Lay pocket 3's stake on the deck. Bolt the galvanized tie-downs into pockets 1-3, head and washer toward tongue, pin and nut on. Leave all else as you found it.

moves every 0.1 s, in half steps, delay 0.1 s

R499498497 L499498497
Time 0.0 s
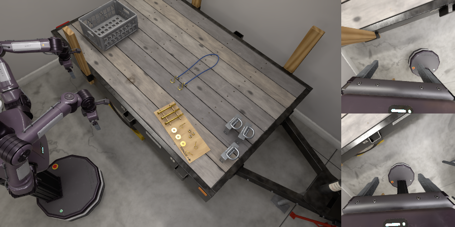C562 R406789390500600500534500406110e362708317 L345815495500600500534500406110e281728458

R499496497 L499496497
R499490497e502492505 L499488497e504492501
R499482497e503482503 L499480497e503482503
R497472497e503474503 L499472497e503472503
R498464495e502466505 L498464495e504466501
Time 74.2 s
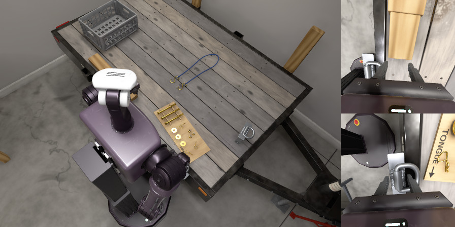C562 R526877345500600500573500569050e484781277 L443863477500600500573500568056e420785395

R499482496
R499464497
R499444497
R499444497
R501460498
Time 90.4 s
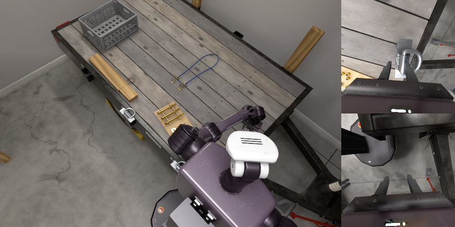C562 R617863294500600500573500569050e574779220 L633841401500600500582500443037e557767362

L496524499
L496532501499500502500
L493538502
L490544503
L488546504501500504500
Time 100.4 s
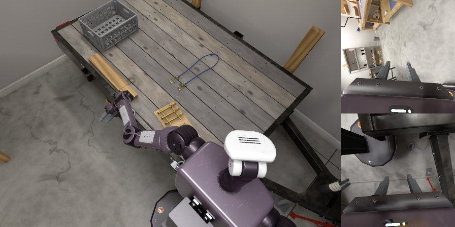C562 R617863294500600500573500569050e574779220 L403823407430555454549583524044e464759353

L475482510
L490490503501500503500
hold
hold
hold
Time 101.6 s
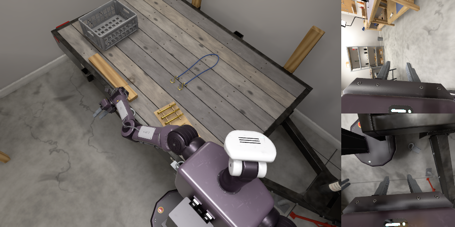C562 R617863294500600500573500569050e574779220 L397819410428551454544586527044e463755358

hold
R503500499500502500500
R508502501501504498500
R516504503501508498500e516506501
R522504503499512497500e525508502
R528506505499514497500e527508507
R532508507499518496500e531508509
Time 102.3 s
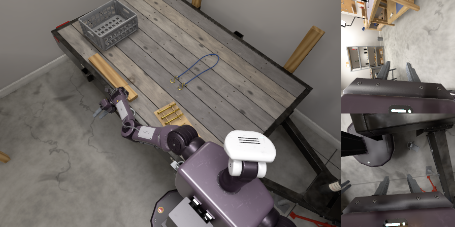C562 R620864295502600499577499564050e577781221 L397819410428551454544586527044e463755358

R540508507498522493500e535510508
R546508508498524493500e540510512
R552506508500528494500e544508513
R560504504498532493500e549506513
R564504503499534491500e550506513
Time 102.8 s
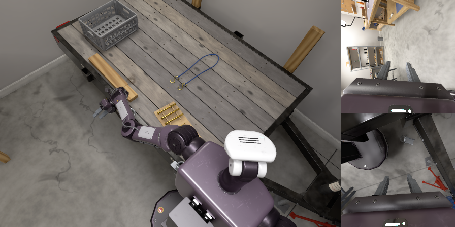C562 R633867298508600497590495543050e590783225 L397819410428551454544586527044e463755358

R569502503500536489500e554504515
R574498500500540489500e556502515
R580494496500542489500e560500517
R585492494500544487500e560496517
R587488492503546486500e559492518
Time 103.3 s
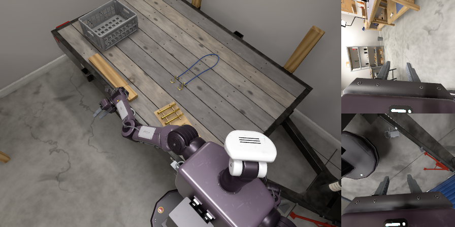C562 R652867299515599491598486511050e603784228 L397819410428551454544586527044e463755358

R589482489503548486500e559490518
R590478485503550486500e561488519
R591474483503550484500e559484518
R590468478503550484500e558480516
R587466475505550485500e554478515
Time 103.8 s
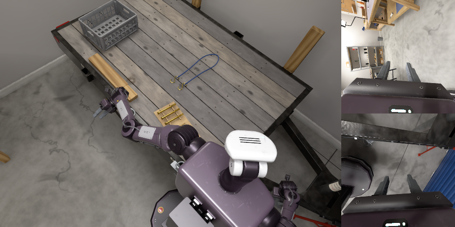C562 R679861295524596483588472462050e622779234 L397819410428551454544586527044e463755358

R583462474505550485500e550478513
R577460474505548485500e549476513
R571460472505546485500e545474511
R566460470505544485500e541474510
R561460470507540486500e537476509
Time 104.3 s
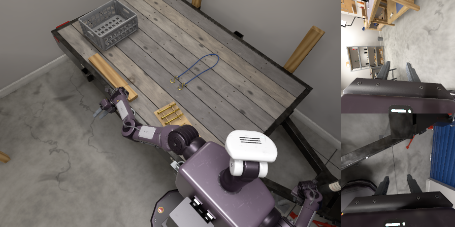C562 R700852289528593477560464429050e633774237 L397819410428551454544586527044e463755358

R553462474506536487500e533478507
R545464475506534489500e529478508
R538468477506530489500e525480507
R533472478503524491500e521482505
R525478483503520492500e515486505
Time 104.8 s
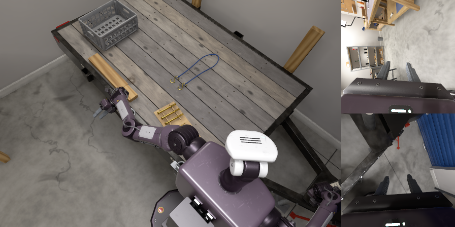C562 R715841282530591471525463411050e643767238 L397819410428551454544586527044e463755358

R517482487504514495500e511490504
R510488489503510497500e509494503
R506494494
R501498496
hold
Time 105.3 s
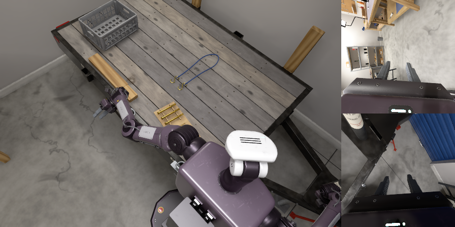C562 R719837280530590470515464408050e645766239 L397819410428551454544586527044e463755358

hold
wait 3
B496505500
B489515500
B481528501
B474538501
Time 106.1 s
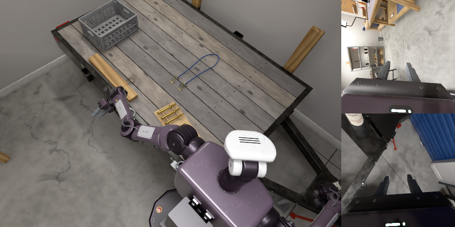C562 R715839280530591470515465408050e641766239 L393818410427551454543586527044e459755359

B469544501
B468545501
B470543501
B474537501
B480528501
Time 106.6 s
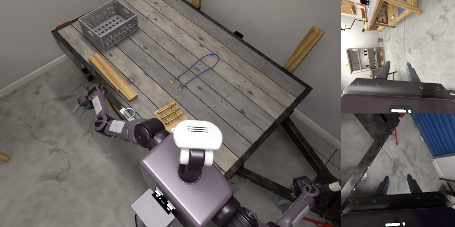C562 R684837288531590470515464408050e614766246 L361820417428552453544586527044e431755365

B489515500
hold
hold
hold
hold
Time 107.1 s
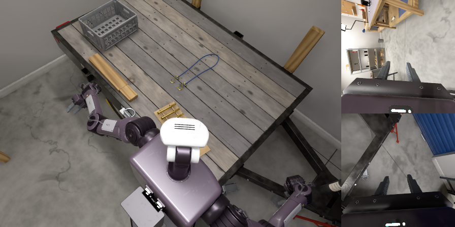C562 R679838289530591470515464408050e605765248 L357818417428551453543586527044e422755366

hold
hold
hold
hold
hold
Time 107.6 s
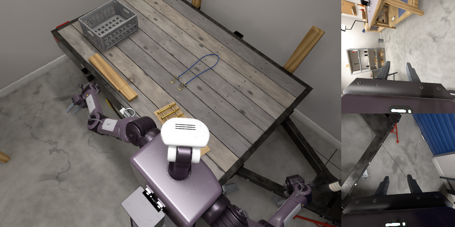C562 R677837290531590470515464408050e604766248 L355819418428551453544586527044e422755367

hold
R499500497
R496504499e499506502 L497506497e501506503
R498514499e501516503 L499514497e501516503
R501522498e501524503 L501522498e501524503
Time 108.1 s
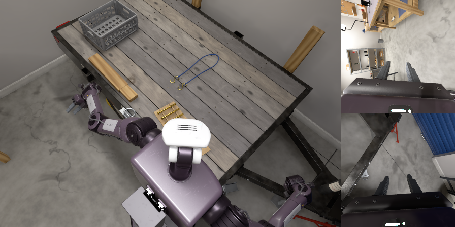C562 R678839290531590470515464408050e604766248 L356820418428551453544586527044e422755367

R501530496e502532501 L501528498e502532501
R499538496e502538501 L501536498e502538501
R499546496e502540501 L499544497e503542503
R499552497e501538503 L499550497e504540508
R501546498e501538503 L501544498e502538505
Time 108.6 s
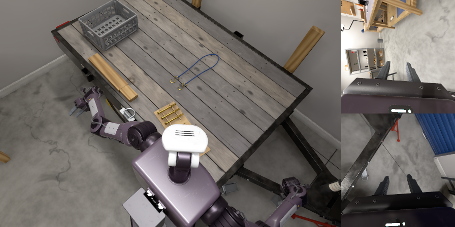C562 R678850289531590470515464408050e604775248 L356831418428551453544586527044e422765367

R501538498e501538503 L501536498e501538503
R499536497e501538503 L499536496e500540500
R499538497e501538503 L499538496e500540500
R501536498e501538503 L499536496e500540500
R501538498e501540503 L501536498e501540503
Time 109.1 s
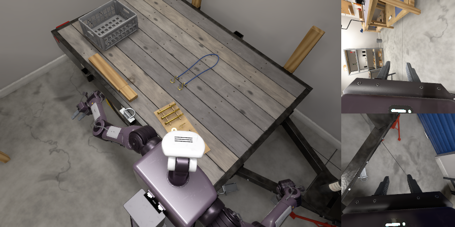C562 R678861289531590470515464408050e604786248 L356843418428551453544586527044e422776368

R498540499e501540503 L501538498e501540503
R498540499e499540502 L501538498e501540503
R501538498e499540502 L499536497e500540500
R499540497e501540503 L499538497e501540503
R499538497e502540501 L499538496e500540500
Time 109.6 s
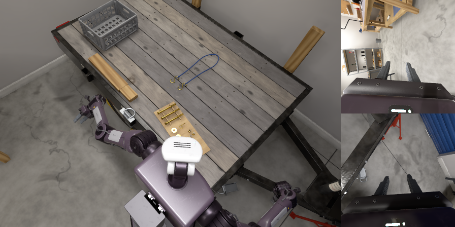C562 R678872290531590470515464408050e604797248 L356854418428551453544586527044e422787368

R501538496e502540501 L501538498e502540501
R501538496e501540503 L501538498e502540501
R499540497e501540503 L501538498e501540503
R498540499e501540503 L499538497e501540503
R501540498e501540503 L499538497e500540500
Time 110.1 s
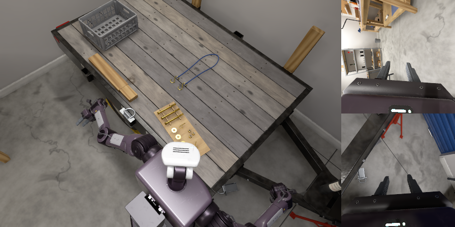C562 R678884289531590470515464408050e604809248 L356865418428551453544586527044e422798368

R501540498e499540502 L501538498e500540500
R499538497e499540502 L501536498e500540500
R499538497e502540501 L501538498e502540501
R501538498e502540501 L499538497e500540500
R501538498e501540503 L499538497e500540500
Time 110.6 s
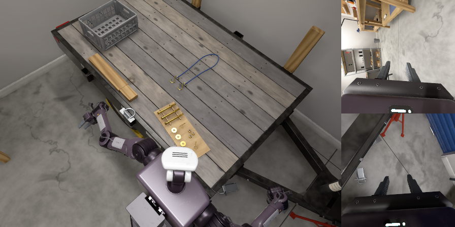C562 R678895289531590470515464408050e604820248 L356876418428551453544586527044e422810368

R499540497e501540503 L501538498e500540500
R499538497e501540503 L501536498e500540500
R501534498e499540502 L501532498e498540499
R501526498e499538502 L499524496e497536497
R499516497e499526502 L499516496e499524497
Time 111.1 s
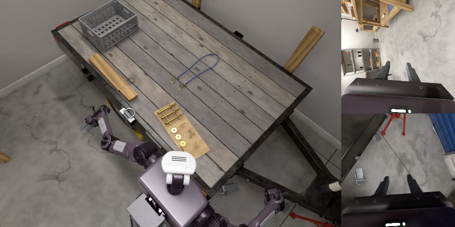C562 R678905289531590470516464408050e604832248 L356887418428551453544586527044e422821367

R499508497e501510503 L501508498e500510500
hold
hold
hold
R499502497
R501508498e502508501 L499508497e501508503
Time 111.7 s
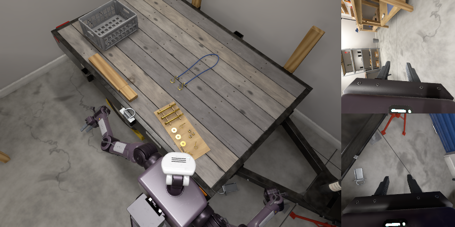C562 R678907289531590470515464408050e604835248 L356888418428551453544586527044e422824367

R501518498e501518503 L499518497e501520503
R499526497e499528502 L501524498e500528500
R499532497e499534502 L500530500e500534500
R498542499e501538503 L501540498e501540503
R500548500e501540503 L501548498e502542505
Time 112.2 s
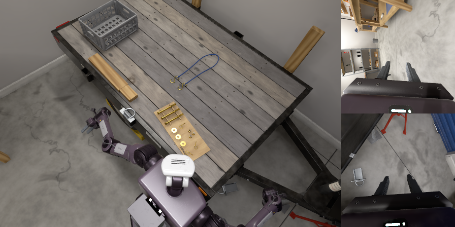C562 R678914289531590470515464408050e604841248 L356895418428551453544586527044e422830367

R501550498e502540501 L501550498e504542506
R501544498e502540501 L499542497e501540503
R501542498e502540501 L499540497e501540503
R501540498e499540502 L501538498e501540503
R499538497e500540500 L501536498e500540500
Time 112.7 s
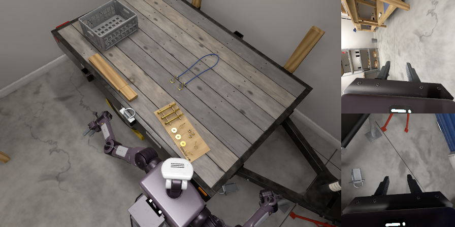C562 R678927289531590470515464408050e605852248 L356909418428551453544586527044e422841368

R498538499e502540501 L499538497e500540500
R500542500e501540503 L499540497e502542501
R501540498e499540502 L500538500e502540501
R499536497e500538500 L501536498e500538500
R498536499e502538501 L501534498e500538500
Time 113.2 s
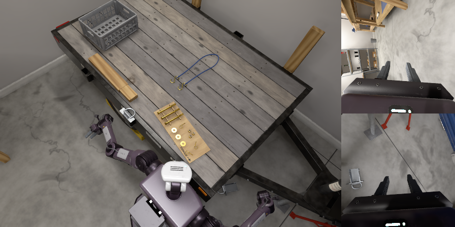C562 R678938289531590470515464408050e604863248 L356920418428551453544586527044e423853368

R500540500e501540503 L501538498e499540502
R501542498e501542503 L501542498e501542503
R501540498e500542500 L501538498e500542500
R501540498e500540500 L499538497e500542500
R498542499e499540502 L499540497e502540501
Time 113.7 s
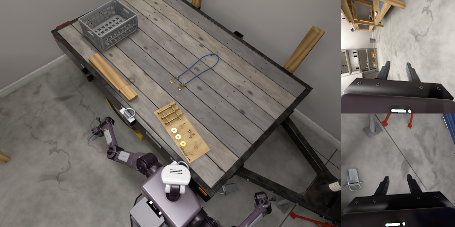C562 R678951289531590470515464408050e605877248 L356932418428551453544586527044e422866368

R498538499e499538502 L501538498e502540501
R500536500e502538501 L500536500e501538503
R501538498e502538501 L500536500e499540502
R499540497e500540500 L501538498e500540500
R501538498e500540500 L499536497e500540500
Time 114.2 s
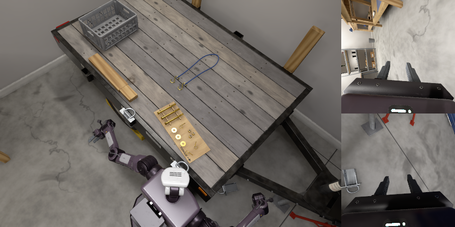C562 R678961289531590470515464408050e605886248 L356942418428551453544586527044e422875368

R500538500e499540502 L499538497e500540500
R500538500e501538503 L500538500e502540501
R499538497e502538501 L501538498e501538503
R501536498e500540500 L501534498e500540500
R500532500e500542500 L500528500e498540495
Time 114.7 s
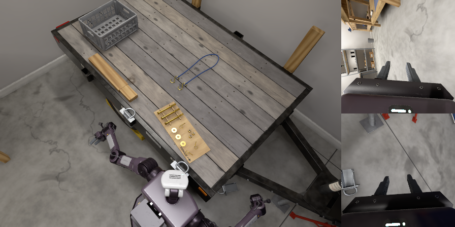C562 R678971289531590470515464408050e605897248 L356953417428551453544586527044e422886368

R498524499e500536500 L501522498e498534495
R499514497e500520500 L501514498e498520499
R501506498e501506503 Le502506501
hold
hold
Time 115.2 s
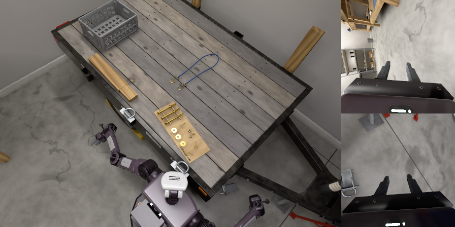C562 R678976289531590470515464408050e604904248 L356957418428551453544586527044e422894367

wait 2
R499502497 L499502497
R499508497e500508500 L499508497e501508503
R500516500e502518501 L500514500e499518502
R500524500e501526503 L500522500e500526500
R501530498e500532500 L500530500e500532500
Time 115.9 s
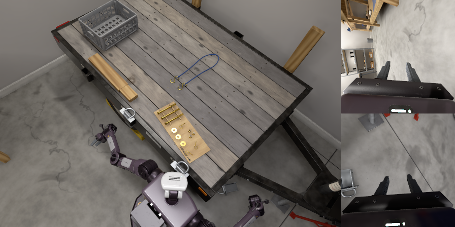C562 R678978289531590470515464408050e604906248 L356960417428551453544586527044e422895367

R501540498e500538500 L501538498e502538501
R500546500e502540501 L501544498e503540503
R498550499e502540501 L500548500e504542506
R501546498e500540500 L500546500e502540505
R500542500e500540500 L499540497e501540503
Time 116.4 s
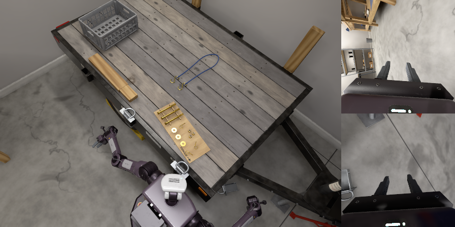C562 R678990289531590470515464408050e605916248 L356971418428551453544586527044e422906368

R500538500e500540500 L499536497e500540500
R500538500e500540500 L500538500e500540500
R498542499e502538501 L501540498e502540501
R498540499e502538501 L501538498e500540500
R501538498e500540500 L500538500e500540500
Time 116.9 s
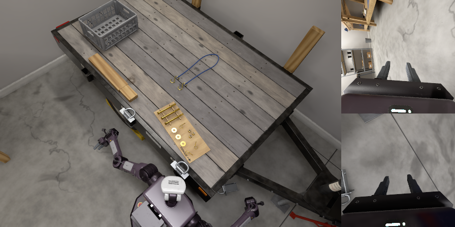C562 R678999289531590470515464408050e605928248 L356983417428551453544586527044e423917368

R500538500e499540502 L500538500e500540500
R500538500e499540502 L501536498e500538500
R500536500e500538500 L499534497e498538499
R500538500e502538501 L498536499e499538502
R500538500e502540501 L500538500e500540500
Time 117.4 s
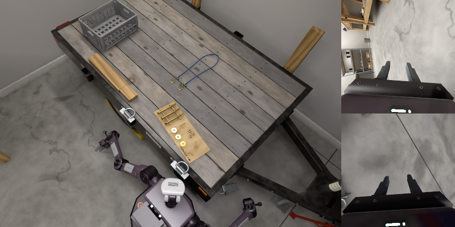C562 R678999289531590470515464408050e604939248 L356994417428551453544586527044e422928368

R501540498e500540500 L502538501e500542500
R501542498e500540500 L501540498e502540501
R498540499e500540500 L501538498e500538500
R498538499e500540500 L500536500e500538500
R500538500e500540500 L500536500e500540500
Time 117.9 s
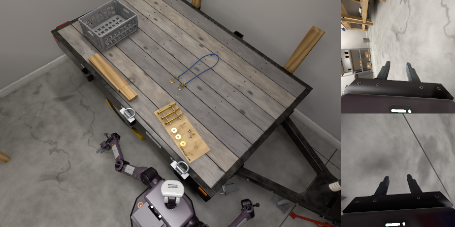C562 R678999289531590470515464408050e605950248 L356999417428551453544586527044e422939368

R500538500e500540500 L500538500e500540500
R500538500e502540501 L498538499e500540500
R500540500e502540501 L498540499e499540502
R500542500e500542500 L500540500e500542500
R500540500e500542500 L502538501e500540500
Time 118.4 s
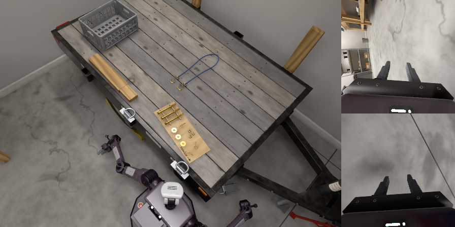C562 R678999289531590470515464408050e605961248 L356999417428551453544586527044e422951368

R500536500e500540500 L501536498e498540499
R500532500e500540500 L501530498e497540497
R500524500e500536500 L501524498e498536495
R501516498e500524500 L500516500e499524497
R501508498e500510500
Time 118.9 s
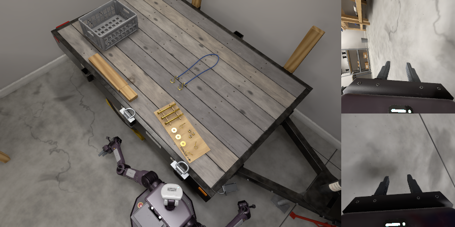C562 R678999289531590470515464408050e605972248 L356999417428551453544586527044e422962367

hold
hold
R494500511502500501540
R490498524504500501540
R481496542508498503540
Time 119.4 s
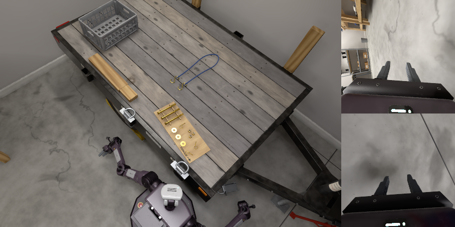C562 R677999291530591471516465408050e604974249 L356999417428551453544586527044e422963367

R475494561511498504540
R467494575514498503540
R464492585514496503534
R463492589515496505500
R463490589515498505500
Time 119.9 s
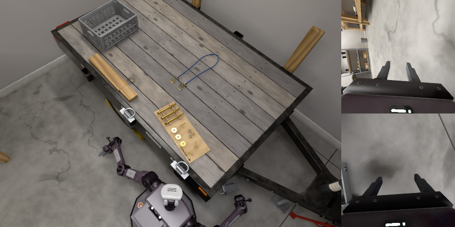C562 R670999308528594481519475405090e601977256 L356999417428551453544586527044e422963367

R462492586516498503500
R461492588516498503500e493500538
R463490589515496505500
R463490587515496505500
R466492579513498505500
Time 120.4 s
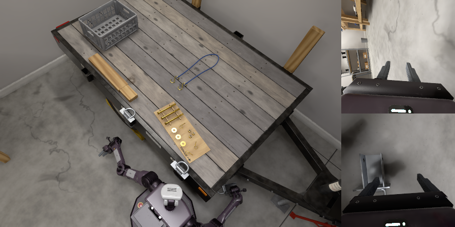C562 R659999333524597495522490403105e598978267 L356999418428551453544586527044e422963367

R472492569512498502500
R479494548510498501500
R486496527
R494498513504500501500
hold
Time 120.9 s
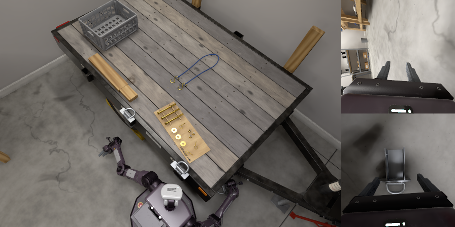C562 R652999349522597505524499403105e596978275 L356999418428551453544586527044e422963367

hold
R501500498
hold
R502510501
R505520504500502500500
R510536508500506500500
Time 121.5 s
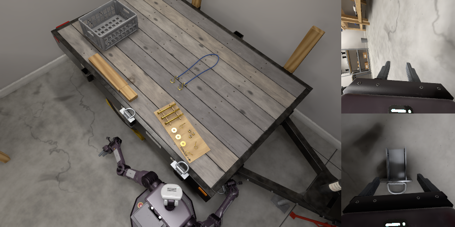C562 R652999350521598505523500403105e597977275 L356999417428551453544586527044e422963367

R514548509500508500500
R514548507500506500500
R511540504
R508534503
R508532503
